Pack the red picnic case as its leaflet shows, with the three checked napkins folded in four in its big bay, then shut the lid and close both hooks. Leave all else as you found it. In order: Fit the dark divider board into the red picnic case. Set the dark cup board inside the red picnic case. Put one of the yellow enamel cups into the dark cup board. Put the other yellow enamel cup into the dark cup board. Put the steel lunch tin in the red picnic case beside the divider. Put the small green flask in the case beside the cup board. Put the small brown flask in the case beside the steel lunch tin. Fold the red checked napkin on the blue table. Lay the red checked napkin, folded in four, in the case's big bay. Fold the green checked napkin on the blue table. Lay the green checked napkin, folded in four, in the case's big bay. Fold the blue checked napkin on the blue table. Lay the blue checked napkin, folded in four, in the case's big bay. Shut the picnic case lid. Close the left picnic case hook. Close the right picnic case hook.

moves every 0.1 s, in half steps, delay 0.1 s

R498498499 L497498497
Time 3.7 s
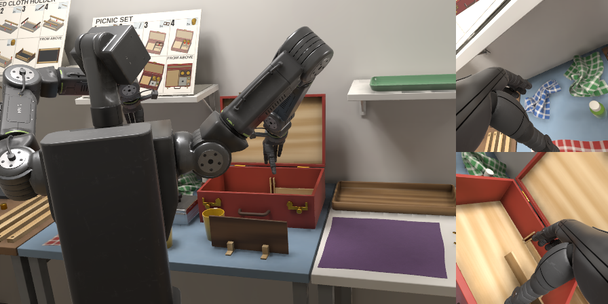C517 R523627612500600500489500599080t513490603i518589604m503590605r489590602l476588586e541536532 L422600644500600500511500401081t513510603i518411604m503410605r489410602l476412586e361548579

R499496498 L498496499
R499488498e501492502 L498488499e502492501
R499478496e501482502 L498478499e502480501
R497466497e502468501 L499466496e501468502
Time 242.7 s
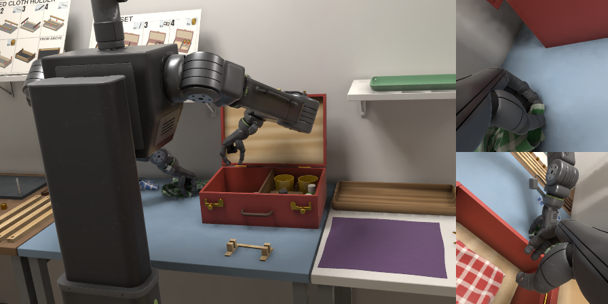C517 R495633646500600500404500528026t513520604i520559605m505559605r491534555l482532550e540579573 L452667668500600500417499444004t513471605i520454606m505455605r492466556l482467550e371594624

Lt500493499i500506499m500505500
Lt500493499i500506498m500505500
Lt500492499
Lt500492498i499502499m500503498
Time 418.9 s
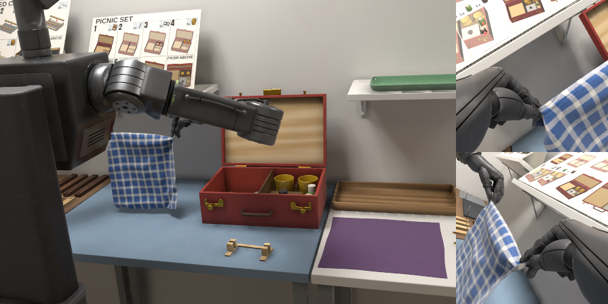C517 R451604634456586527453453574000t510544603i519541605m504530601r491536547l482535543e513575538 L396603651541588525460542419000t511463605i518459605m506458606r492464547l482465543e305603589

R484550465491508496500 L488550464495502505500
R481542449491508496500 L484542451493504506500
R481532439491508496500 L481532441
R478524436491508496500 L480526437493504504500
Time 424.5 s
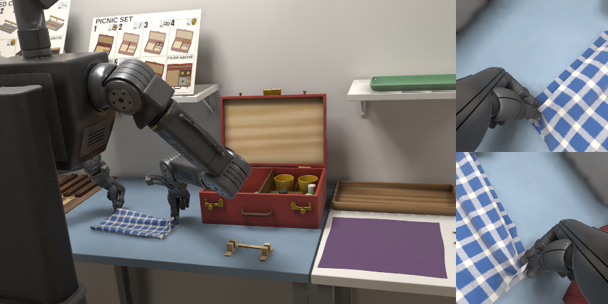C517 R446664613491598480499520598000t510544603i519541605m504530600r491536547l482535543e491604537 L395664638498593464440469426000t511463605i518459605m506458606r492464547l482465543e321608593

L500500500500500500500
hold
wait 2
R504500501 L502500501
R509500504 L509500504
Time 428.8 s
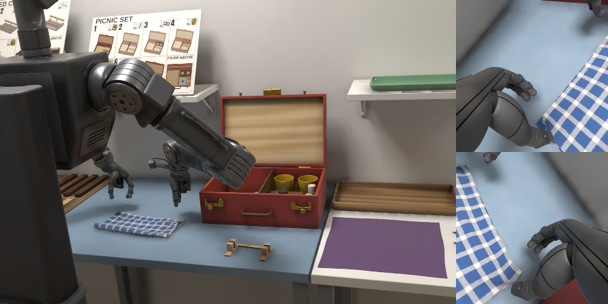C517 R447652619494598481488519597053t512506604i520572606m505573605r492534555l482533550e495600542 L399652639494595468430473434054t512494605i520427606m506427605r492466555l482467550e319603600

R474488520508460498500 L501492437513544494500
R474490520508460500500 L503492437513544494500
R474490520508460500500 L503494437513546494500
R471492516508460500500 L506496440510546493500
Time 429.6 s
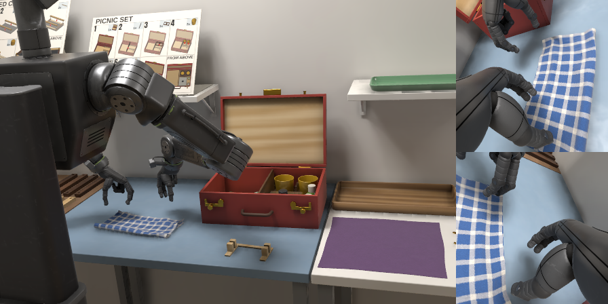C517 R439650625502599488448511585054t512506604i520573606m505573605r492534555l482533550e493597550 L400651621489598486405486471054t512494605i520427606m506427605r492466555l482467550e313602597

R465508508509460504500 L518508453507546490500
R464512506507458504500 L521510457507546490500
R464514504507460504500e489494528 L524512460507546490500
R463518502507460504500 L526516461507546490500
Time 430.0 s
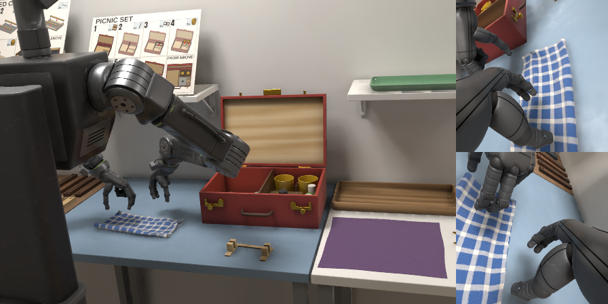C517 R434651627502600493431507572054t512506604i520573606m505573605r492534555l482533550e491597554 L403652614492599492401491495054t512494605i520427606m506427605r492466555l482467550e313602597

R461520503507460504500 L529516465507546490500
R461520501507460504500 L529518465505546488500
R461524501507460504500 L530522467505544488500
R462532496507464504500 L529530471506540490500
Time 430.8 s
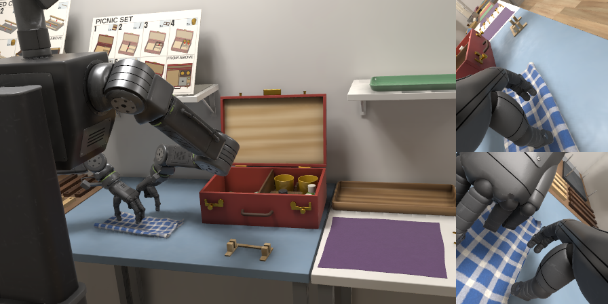C517 R423660627500600500409500542054t512506604i520573606m505573605r492534555l482533550e485599560 L412660606500600500407500537054t512494605i520427606m506427605r492466555l482467550e322604599

R495510495500496500500
hold
L499500498
hold
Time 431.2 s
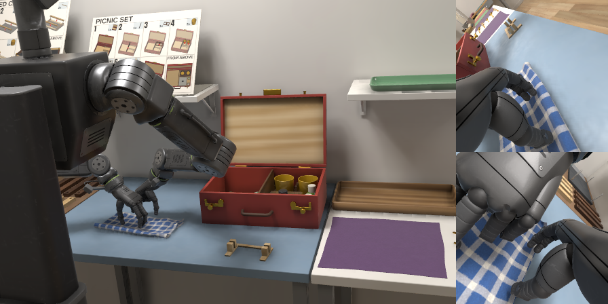C517 R422662627500600500408500539054t512506604i520573606m505573605r492534555l482533550e484599560 L413662606500600500408500539054t512494605i520427606m506427605r492466555l482467550e323604599

hold
R499506498 L499508498
R499514496 L499516498
R499522496 L499524498
R501524496 L499524498
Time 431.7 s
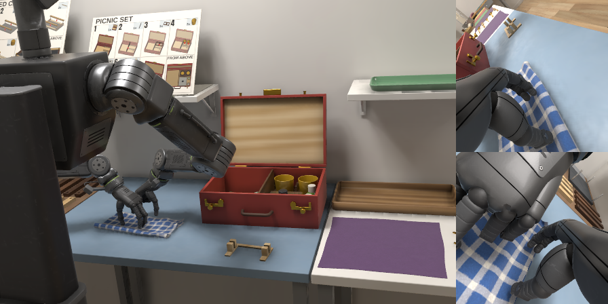C517 R422664627500600500408500539054t512506604i520573606m505573605r492534555l482533550e483600560 L413664606500600500408500539054t512494605i520427606m506427605r492466555l482467550e323605599

R501522498 L501520498
R499516498 L501514498
hold
L500506500
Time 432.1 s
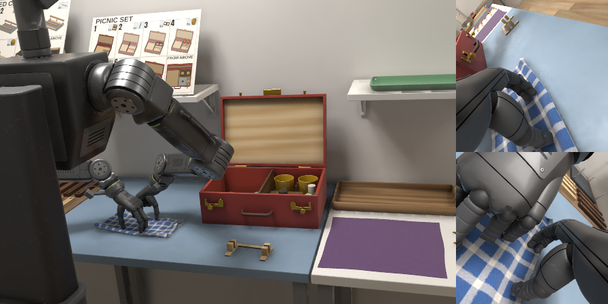C517 R422667626500600500408500539054t512506604i520572606m506572605r492534555l482533550e482601560 L413667606500600500408500539054t512494605i520427606m506428605r492466555l482467550e324606598

hold
L498504501
R501506498m500501501
Ri501501499 Lm499499501
Rt500504500i500498500m500498501 Lt500496500i500502500m499502501
Rt500506500i500495500m500495500 Lt500494500i500504500m500505500
Ri500494500
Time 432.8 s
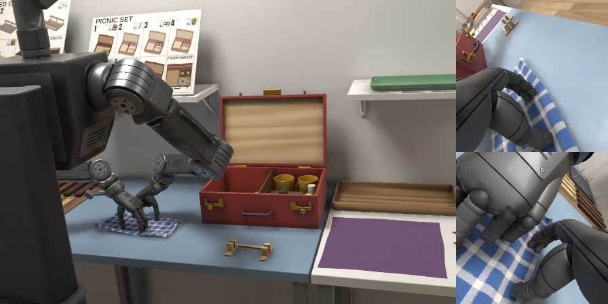C517 R422667626500600500408500539052t512506604i520571605m506572605r492534555l482533550e482601560 L413667606501600500408501539053t513493604i520428605m505428605r492466555l482467550e324606598

Rt500505500i500495500m500495500 Lt500495500i500505500m500505500
Rt501505500i500495500m500496501 Lt500495500i500505500m500505500
Ri500495500m500496501 Li500505500m500505500
Rt500505500i500495500m500496500 Lt500496500i500505500m500505500
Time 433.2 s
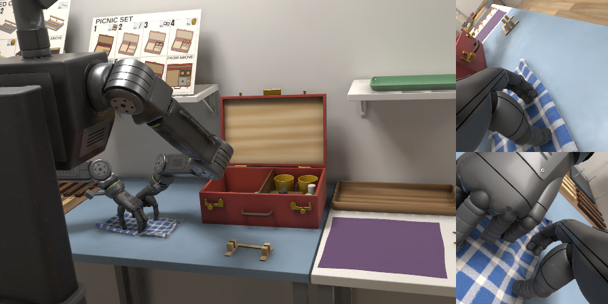C517 R422667626500600500408500539043t512511604i520566605m506566605r492534555l482533550e482601560 L413667606500600500408500539043t512489604i520433605m505434605r492466555l482467550e324606598

Rt500505500i500495500m500495500 Lt500496500i500505500m500505500
Ri500495500m500496500 Lt500496500i500505500m500505500
Rt500504500i500495500m500496500 Lt500495500i500505500m500505500
Rt500504500i500495500m500496500 Li500505500m500505500
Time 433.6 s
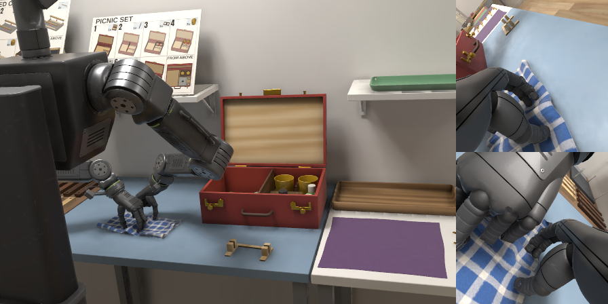C517 R422667626500600500408500539035t512514604i520561605m506561605r492534555l482533550e482601560 L413667606500600500408500539035t512486604i520438605m506440605r492466555l482467550e324606598

Rt500505500i500495500m500496500 Lt500495500i500505500m500505500
Ri500495500m500496501 Lt500495500i500505500m500505500
Rt500505500i500495500m500496501 Lt500495500i500505500m500505500
Rt501505500i500495500m500496500 Lt500495500i500505500m500505500
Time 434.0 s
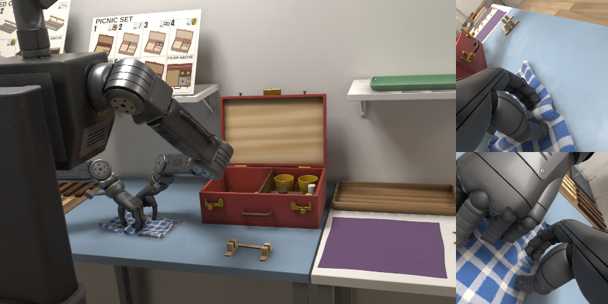C517 R422667626500600500408500539026t512517604i520556605m506556605r492534555l482533550e482601560 L413667606500600500408500539025t512482605i520444605m506446605r492466555l482467550e324606598

Rt500505500i500495500m500495500 Lt500495500i500505500m500505500
Rt500505500i500495500m500495500 Lt501494500i500505500m500505500
Rt500505500i500495500m500496500 Lt501494500i500505500m500505500
Rt500506500i500494500m500495500 Lt501494500i500505500m500505500
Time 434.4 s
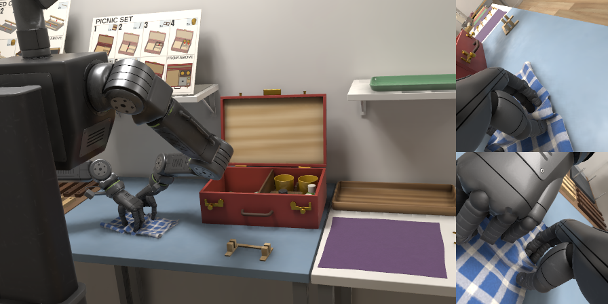C517 R422666626500600500408500539017t512521605i520551606m506551605r492534555l482533550e482601560 L413667606500600500408500539014t512478605i520450605m506452605r492466555l482467550e324606598

Rt500506500i500494500m500496500 L499506498t500494500i500505500m500505500
Rt500506500i500494500m500495500 Lt500493500i500505500m500505500
Rt500506500i500494499m500495500 Lt500493500i500505500m500506500
Rt500507499i500493498m500495500 Lt500497499i500506499m500506499
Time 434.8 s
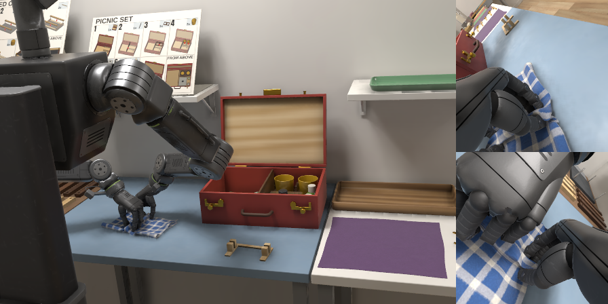C517 R422666626500600500408500539007t512526605i520545606m506546605r492534555l482533550e482600560 L413666606500600500408500539005t512474606i520456606m506456606r492466555l482467550e324606598

Rt500503499m500495500 Lt501493498i500503499m499503499
Ri499496499m500494500 Lt501485496i498505498m499506497r500500499
Rt501508498i498499500m499498499 Lt502477493i497507497m498509495r500500497l500500498
Rt501517495i497495498m499495497r500500498l500500499 Lt503473490i497509496m498511494
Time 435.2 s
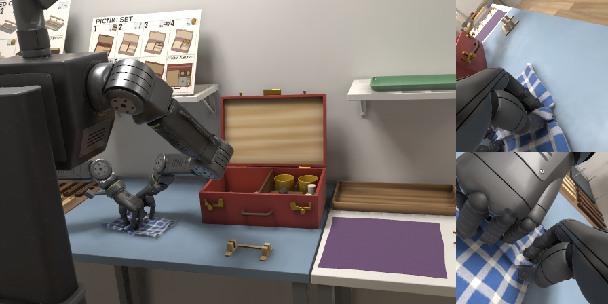C517 R422666626500600500408500539003t513525605i521540605m506541606r492534555l482533550e482600560 L414666606500600500408500539001t512473605i519460605m506458606r492466555l482467550e324606598

Rt502525491i496491496m498492494l501500498 Ll500500498
Rt503526490m499490494r500500497 Lr500500498l500500498
Rl501500498 Lt503473489m497511494r500500498
Ri498490495r500500498l500500498 Lr500500498l500500498
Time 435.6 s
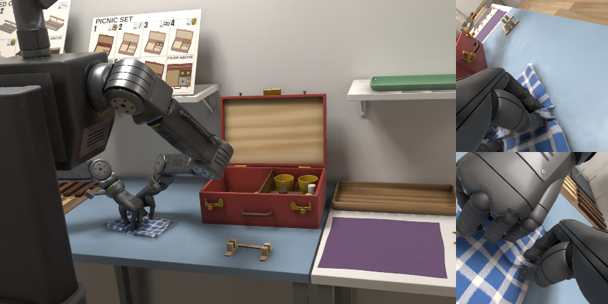C517 R422666626500600500408500539000t512528605i519541605m502541604r492534553l482533548e482600560 L414666606500600500408500539000t513472605i520460605m507459605r492466552l482467547e324606598

Rr500500498l500500498 Lr500500498
Rr500500498l500500498 Lr500500498l500499498
Rr500500498 Lr500500498
Ri496491496r500500498l500501498 Ll500499498
Rr500501498 Lr499499499
Ll500499499
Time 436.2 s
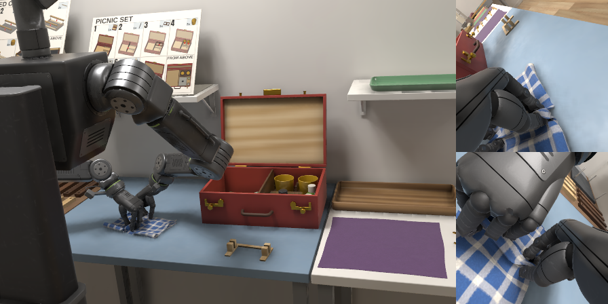C517 R422666626500600500408500539000t512528605i520541605m502541604r492533549l482534544e482600560 L414666606500600500408500539000t513472605i520460605m507459606r492466548l482466544e324606598

Ri498490496l500501499 Lr500499499
Rr500501499 Lr500499499
Lr500499499
Rm502492496
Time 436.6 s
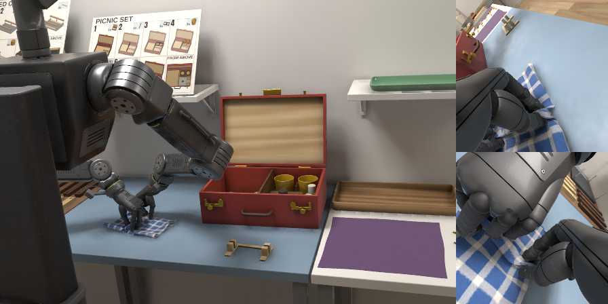C517 R422666626500600500408500539000t513528605i522539605m502540604r491536547l482535543e482600560 L414666606500600500408500539000t513472605i520460605m507459606r492464547l482465543e324606598

Rr499501499
R501506498 L498506499r500499500
R501500498 L498500499i497509496
R501492498 L498492499
R501476498 L499476496
R499458498 L499456496500498500500m497512494
R499438498500498500500m502494497 L501438496
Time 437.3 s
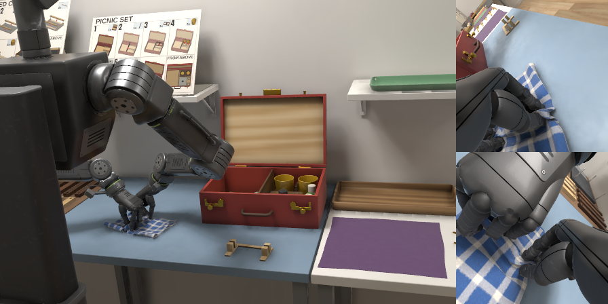C517 R422665626500600500408500539000t513531604i522540605m503538603r491536547l482535543e483600560 L414665606500600500408500539000t513472606i521461604m507459606r492464547l482465543e323605599

R499426498500496500500t502521491 L503424495500496500500
R501420498 L505420496t503472489m498511493
R504418499500496500500 L508418498500496500500
R504416501500496500500 L510418497500496500500
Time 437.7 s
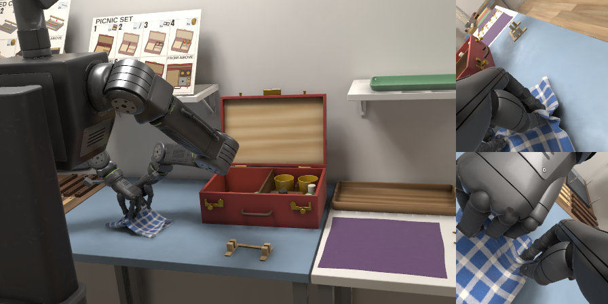C517 R422654626500600500408500538000t513531604i522540605m503537603r491536547l482535543e487596561 L414654606500600500407500538000t513472606i521461604m506460606r492464547l482465543e322603601

R504416501500494500500 L512416499500494500500
R506416500500494500500 L512416499m497512493
R506418500500494500500 L514416498500494500500i495509496
R509416502500494500500 L514416498500494500500
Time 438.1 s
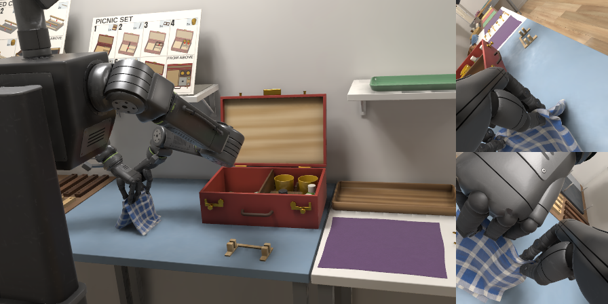C517 R423641627500600500407500536000t513531604i522540605m503537603r491536547l482535543e491592562 L416641606500600500406500535000t513472606i521461605m506460606r492464547l482465543e322600604

R509418502500494500500e519462517 L516418498500494500500i497511495
R509416502500494500500 L516418499500494500500e516464541
R509416502500494500500 L516416499500494500500e515448554
R509418502500494500500 L516416499500494500500e515438560
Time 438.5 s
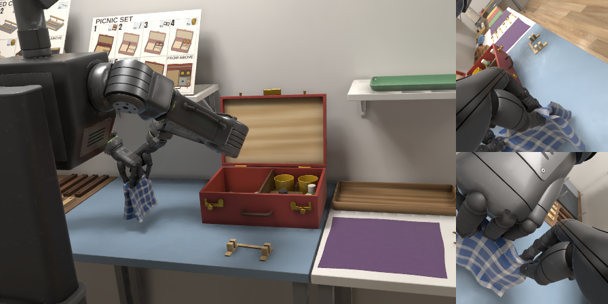C517 R424627627500600500405500532000t513531604i522540605m503537603r491536547l482535543e494586565 L419626606500600501405500532000t513472606i520461605m506460606r492464547l482465543e325595610

R509418502500494500500 L514418498498494501500e514434558
R509424502500494500500 L514424498i496510496e515436552
R506430500500494500500 L512432499498496501500e516446541
R504446501 L510446497500496500500e513458530
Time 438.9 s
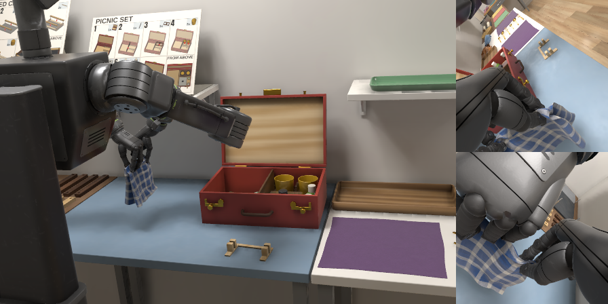C517 R426616628500600500405500530000t513531604i522540605m503537603r491536547l482535543e496581567 L421616607500600500404500529000t513472606i519460605m506460606r492464547l482465543e327586618

R502462499e506474513 L508462498e508470521
R500478500e505480509 L503478497e504480513
R499488498500498500500
hold
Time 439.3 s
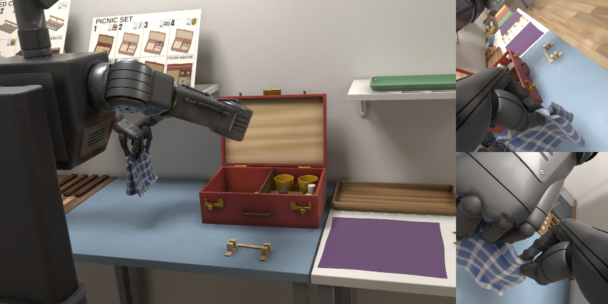C517 R426610628500600500404500528000t513531604i522540605m503537603r491536547l482535543e497578568 L422610606500600500404500528000t513472606i518460605m506461606r492464547l482465543e328582621

hold
hold
hold
hold
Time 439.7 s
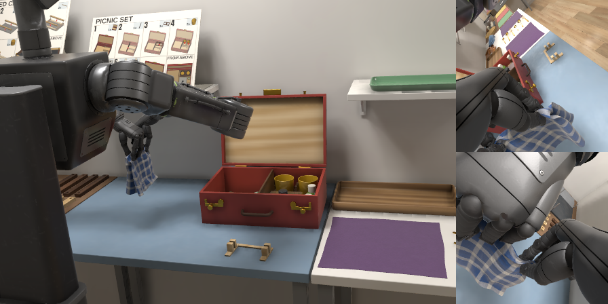C517 R426610628500600500404500528000t513532604i522540605m503537603r491536547l482535543e497577568 L422610606500600500404500528000t513472606i518460605m506461606r492464547l482465543e328582621

hold
B501499500
B505493500
B512482500
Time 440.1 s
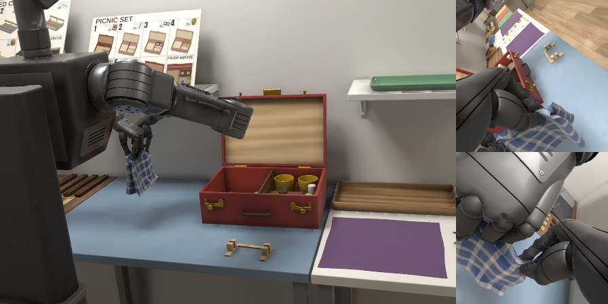C517 R426610628501600500404500528000t513532604i522540605m503537603r491536547l482535543e498578569 L423610607500600500404500528000t513472606i518460605m506461606r492464547l482465543e329582621

B521469500
R513502501 B529458500
B533452500
B534450500
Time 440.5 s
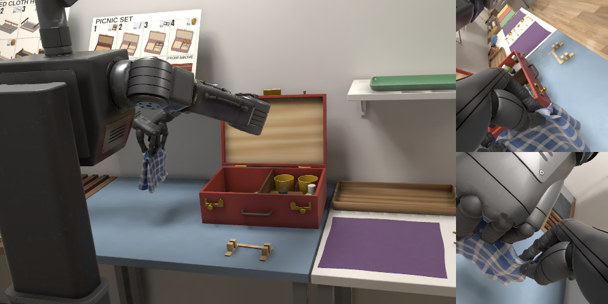C517 R445610634500600500404500528000t513532604i522540605m503537603r491536547l482535543e516578574 L441610612500600500404500528000t513472606i518460605m506461606r492464547l482465543e348582627

B531454500
B526462500
B517474500
B508488500
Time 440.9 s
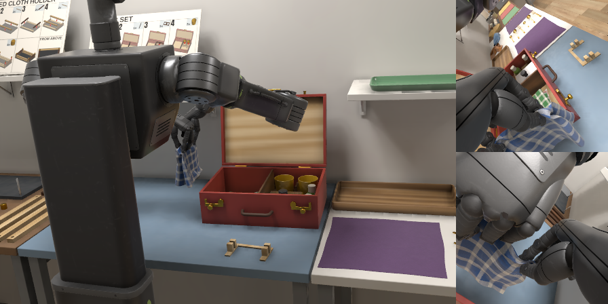C517 R465610639500600500404500528000t513532604i522540605m503537603r491536547l482535543e535578579 L461610618499600500404499528000t513472606i518461605m506461606r492464547l482465543e366582632

hold
hold
hold
hold
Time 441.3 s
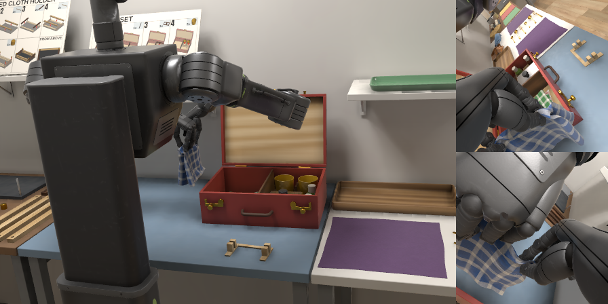C517 R463610639501600500404500528000t513532604i522540605m503537603r491536547l482535543e535578580 L460610617500600500404500528000t513472606i518461605m506461606r492464547l482465543e366582632

hold
hold
hold
hold
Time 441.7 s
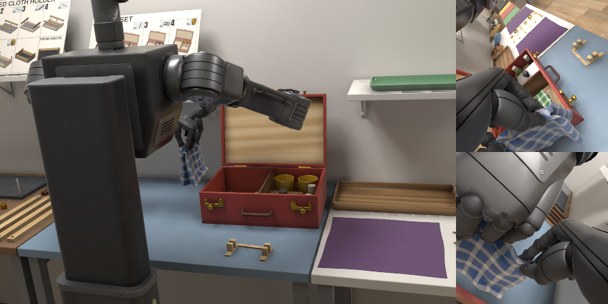C517 R465610639500600500404500528000t513532604i522540605m503537603r491536547l482535543e535578579 L461610618500600500404500528000t513472606i518461605m506461606r492464547l482465543e367582632

hold
hold
hold
hold
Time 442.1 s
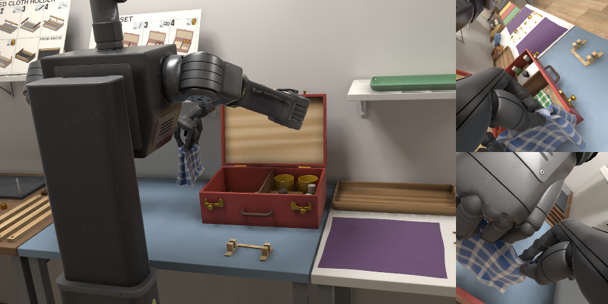C517 R465610639500600500404500528000t513532604i522540605m503537603r491536547l482535543e535578579 L461610618500600500404500528000t513472606i518461605m506461606r492464547l482465543e367582632

hold
hold
hold
hold
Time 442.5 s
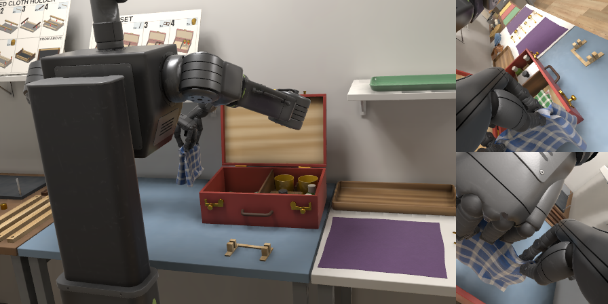C517 R465610639500600500404500528000t513532604i522540605m503537603r491536547l482535543e535578579 L461610618500600500404500528000t513472606i518461605m506461606r492464547l482465543e367582632

hold
hold
hold
hold
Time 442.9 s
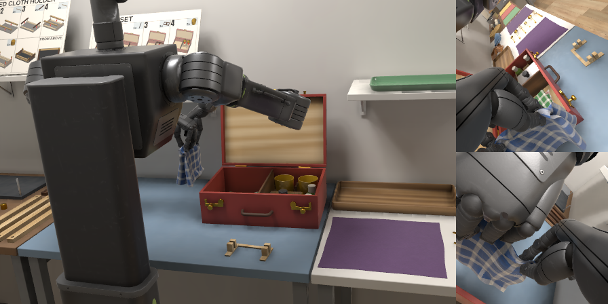C517 R465610639500600500404500528000t513532604i522540605m503537603r491536547l482535543e535578579 L461610618500600500404500528000t513472606i518461605m506461606r492464547l482465543e367582632

R505498496 L505498496
R515498494 L515498494
R531498491 L531498491
R549498488 L549498488
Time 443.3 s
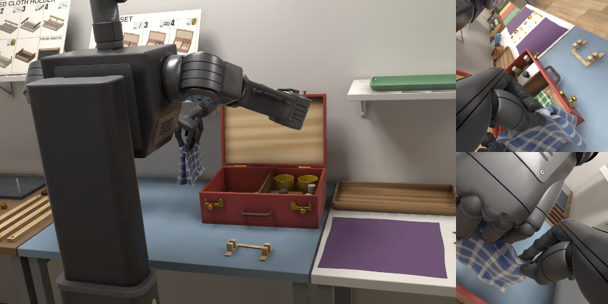C517 R466610639500600500404500528000t513532604i522540605m503537603r491536547l482535543e536577578 L462610617500600500404500528000t513472606i518461605m506461606r492464547l482465543e369582632

R565496486 L565498486e568496512
R577496485 L577496485e578482517
R584496489e541472461 L584496489e583478516
R588498494e540466464 L588496494e586482511
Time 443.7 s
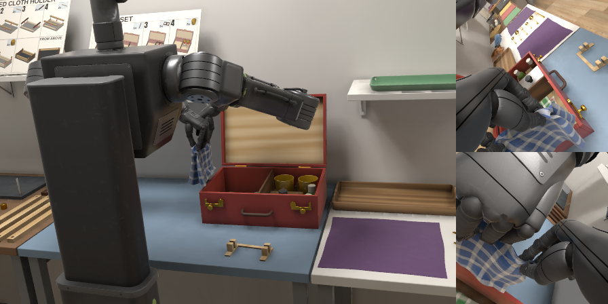C517 R477610637500600501404500528000t513532604i522540605m503537603r491536547l482535543e542576572 L473609616500600500404500528000t513472606i518460605m506461606r492464547l482465543e380580635

R588498502e533468470 L588496502
R588496508 L587498506
R586496511 L586498511
R587498513e517478485 L586498511
